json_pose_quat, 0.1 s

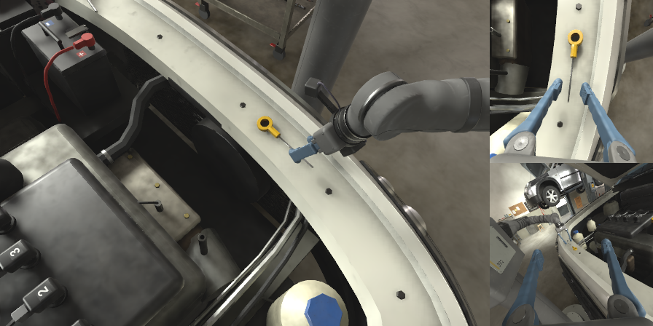R 364 -245 1139, 26 96 -12, 93 -28 -22, 124. L 408 328 888, 3 -36 -93, -100 -9 0, 40. Camera 765 539 1481, -33 -37 -87, -82 56 7
{"right": {"position": [0.364, -0.245, 1.139], "rotation": [0.459, -0.642, -0.384, -0.479], "gripper": 0.124}, "left": {"position": [0.408, 0.328, 0.888], "rotation": [0.124, 0.725, -0.664, 0.137], "gripper": 0.040}}

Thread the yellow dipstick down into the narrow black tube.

{"left": {"position": [0.410, 0.312, 0.896], "rotation": [0.051, 0.735, -0.674, 0.057]}}
